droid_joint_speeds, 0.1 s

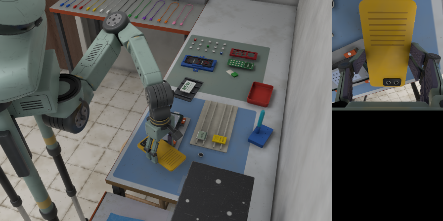R joints -59 109 78 141 70 83 -29, 513 -75 68, 1 1 -100, -81 -59 -2, 79. Torso joints 606. Base. Camera 402 -781 926, 13 72 -69, 98 -19 -1

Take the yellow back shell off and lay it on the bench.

[0.44, 0.07, 0.26, 0.11, 0.22, -0.22, -1.50, 0.43, -0.007, 0.000, 0.000, 0.00]
